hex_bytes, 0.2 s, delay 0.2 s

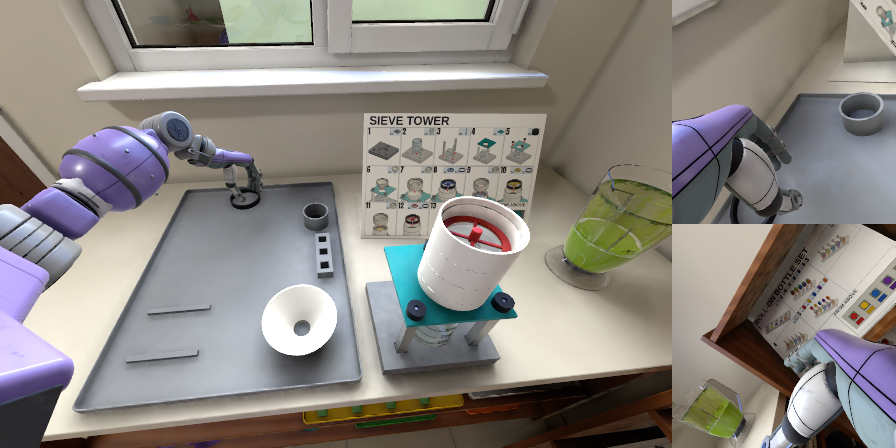R 355 407 -59, 21 0 98, 98 0 -21, 96, tips 15 -12 123, 21 106 124, 4 106 125, -13 107 122. L -221 406 548, 13 99 -4, -57 4 -82, 32, tips 15 -23 125, 21 -70 126, 4 -71 126, -13 -71 122. Base. Head 24 43. Camera 501, 0 69 73, 100 0 0

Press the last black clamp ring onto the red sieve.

8008008008008008000008008008008008008008008008008008008006EC7E28DD81A80573EA9F800800800800800800800800800800800800800800800800800
